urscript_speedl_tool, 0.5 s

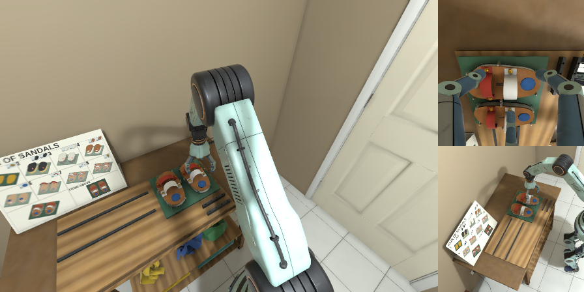R -84 623 582, 0 100 0, 7 0 -100, 102, tips 0 -57 148, 48 28 148, -55 32 147. Base. Camera 737, 0 65 76, 100 0 0

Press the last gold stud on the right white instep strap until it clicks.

speedl(in_tool([0.052, 0.091, -0.143, 0.01, -0.01, 0.12]), a=5)
rq_move(0)
set_thumb([0.000, -0.023, 0.000])
set_index([0.016, 0.009, -0.001])
set_middle([-0.017, 0.010, 0.000])
set_base([0.000, 0.000, 0.000])
